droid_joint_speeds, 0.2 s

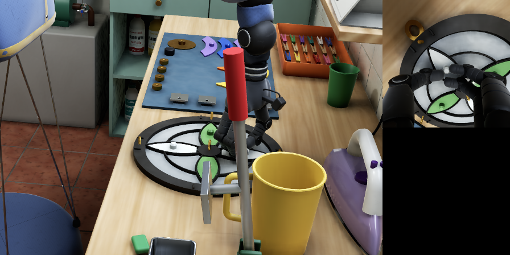R joints 113 45 -128 96 -68 14 -96, 800 -381 856, -1 1 -100, -57 -82 0, 4, tips 0 -16 159, 15 15 161, -15 6 158. Torso joints 613. Base. Camera 869 -1579 1522, -14 88 -46, 98 19 7

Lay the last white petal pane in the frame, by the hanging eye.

[-0.01, 0.00, 0.00, 0.00, 0.01, -0.01, 0.00, 1.00, 0.000, 0.000, 0.000, 0.000, 0.000, 0.000, 0.000, 0.000, 0.000, 0.000, 0.000, 0.000, 0.00]
